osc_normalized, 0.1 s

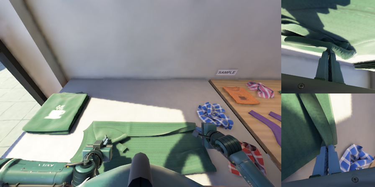R 437 -329 843, 72 0 -70, 70 1 72, 4. L 361 177 859, 78 1 -63, 0 100 1, 3. Base. Head 0 41. Camera 113 0 1401, 75 0 -66, 0 -100 0

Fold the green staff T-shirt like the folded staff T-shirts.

[-0.013, -0.003, -0.007, 0.000, 0.000, 0.000, 0.89, -0.012, 0.001, -0.002, 0.000, 0.000, 0.000, 0.92, 0.000, 0.000, 0.000, 0.000, 0.000]
